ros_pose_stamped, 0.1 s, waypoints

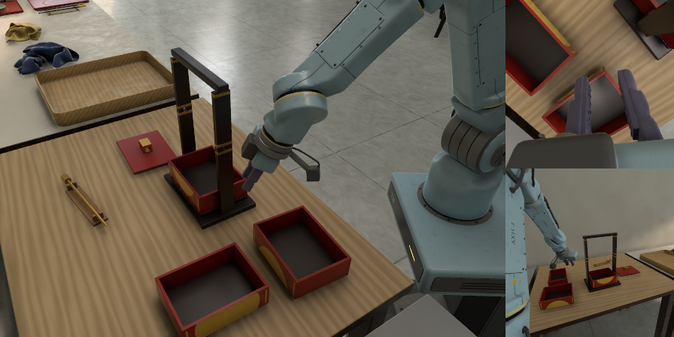R 540 150 180, 44 1 -90, 5 -100 1, 26. Base. Camera 511 754 676, 3 -79 -61, -100 -4 0
pose: {position: {x: 0.5402, y: 0.1500, z: 0.1797}, orientation: {x: 0.974, y: 0.025, z: 0.223, w: 0.001}}
gripper: {position: 0.0260}
base: {forward: 0.0000, left: 0.0000, turn_left: 0.000}

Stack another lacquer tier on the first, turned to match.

pose: {position: {x: 0.5487, y: 0.1904, z: 0.1797}, orientation: {x: 0.972, y: -0.056, z: 0.227, w: 0.020}}
base: {forward: 0.0002, left: -0.0003, turn_left: 0.000}
